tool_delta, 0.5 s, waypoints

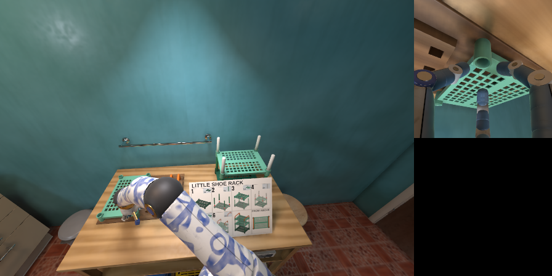R -400 743 405, -25 92 30, -96 -20 -21, 43, tips 0 -29 147, 26 15 147, -26 14 147. Base. Camera 826, 0 56 83, 100 0 0

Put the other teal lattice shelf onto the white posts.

R513492532500500500499t500501499i500500500m500501500 B500500500
